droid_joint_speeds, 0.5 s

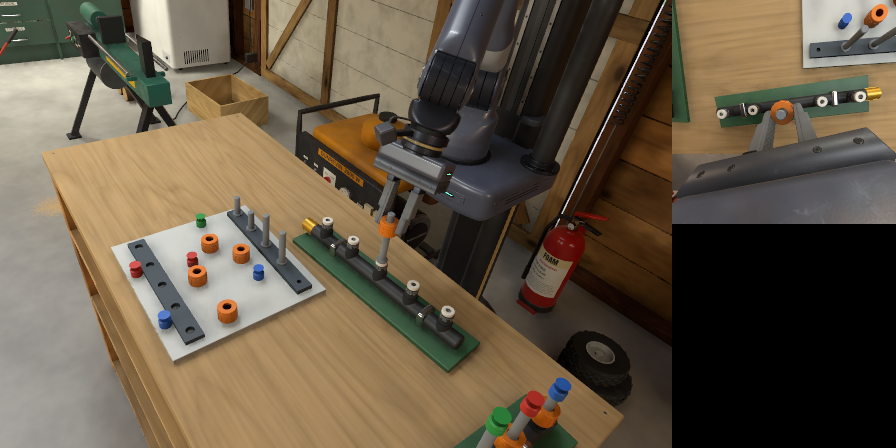R joints -28 27 102 -10 32 -158, 468 197 147, 33 7 -94, 23 -97 1, 29. Torso joints 520. Base. Camera 928 588 577, -53 -60 -60, -79 60 10

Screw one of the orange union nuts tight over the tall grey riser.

[0.00, 0.25, 0.07, -0.14, -0.32, 0.15, 1.00, 0.000, 0.000, 0.000, 0.000]
